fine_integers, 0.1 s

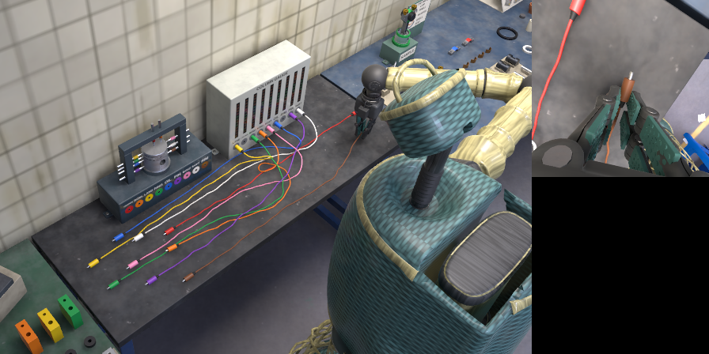R 512 -504 879, -1 -4 -100, -99 -15 2, 12. Base. Camera -266 881 2312, 44 -51 -74, -70 -71 7
51157,-50432,87898,23623,-20200,236,1212,0,0,0

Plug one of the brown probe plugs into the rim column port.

54174,-49539,89025,25063,-18550,351,626,-3,0,0
